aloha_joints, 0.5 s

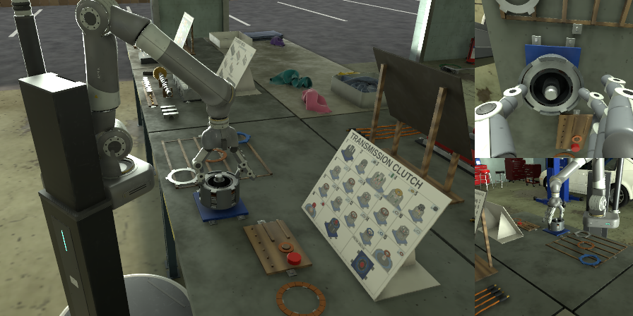R joints 26 -2 -35 130 -18 61 -42, 236 -318 960, 1 0 -100, 83 -56 1, 98, tips 0 -63 176, 30 96 176, 0 58 178, -30 101 174. Torso joints 672. Base. Camera -611 -1086 1601, 69 57 -45, 64 -77 0
[0.446, -0.043, -0.612, 2.261, -0.308, 1.064, -0.739, 0.65, 0.000, -0.063, 0.176, 0.030, 0.096, 0.176, 0.000, 0.058, 0.178, -0.030, 0.101, 0.174, 0.672, 0.000, 0.000, 0.000]

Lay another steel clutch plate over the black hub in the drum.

[0.446, -0.041, -0.613, 2.261, -0.308, 1.064, -0.740, 0.74, 0.000, -0.069, 0.176, 0.030, 0.124, 0.156, 0.000, 0.067, 0.178, -0.030, 0.122, 0.160, 0.672, 0.000, 0.000, 0.000]
